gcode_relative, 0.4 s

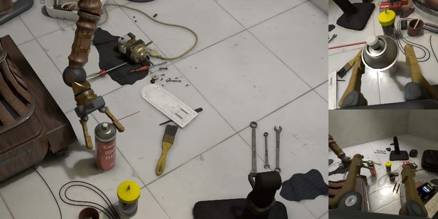R 384 -81 423, 34 93 -15, 86 -37 -36, 100. L 354 288 151, 81 2 -59, 3 -100 0, 100. Camera 1087 -131 1371, -47 41 -78, 58 81 8

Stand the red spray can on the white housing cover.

T2 G91 G1 X2.0 Y-0.1 Z-0.8
